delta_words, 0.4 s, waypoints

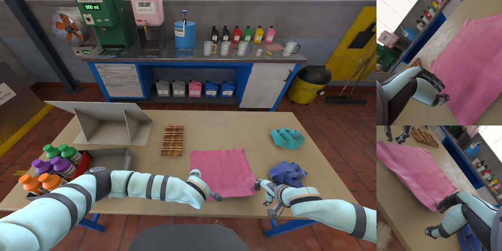R 288 602 190, 2 99 -10, -16 10 98, 46, tips 12 10 105, 18 69 105, 3 68 105. L 32 617 247, 0 100 0, 0 0 -100, 13, tips 13 -26 105, 17 -52 106, 4 -52 105. Base. Head 0 45. Camera 1505, 0 72 69, 100 0 0

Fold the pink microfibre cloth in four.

R right 11 down 12 near 15 tipnear 3 ccw 4 tipright 1 open 15t500493500i500507500m500507500 L right 2 down 16 tipaway 0 open 1t500500500m500500500 B500500500
